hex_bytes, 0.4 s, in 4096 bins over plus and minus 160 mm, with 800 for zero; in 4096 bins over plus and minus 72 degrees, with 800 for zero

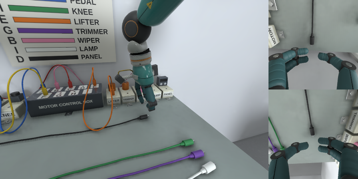R 45 207 319, 17 98 5, -25 -1 97, 22, tips 0 -20 130, 12 19 130, -12 19 130. L -660 210 127, -17 98 -5, 26 0 -97, 22, tips 0 20 130, 12 -20 131, -12 -19 130. Base. Head -7 25. Camera 1063, 0 42 91, 100 0 0

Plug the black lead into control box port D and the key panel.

9237D69517ED7FE78AD278008008008008008008008008009627CA91A7FD8007F2D28800800800800800800800800800800800800800800
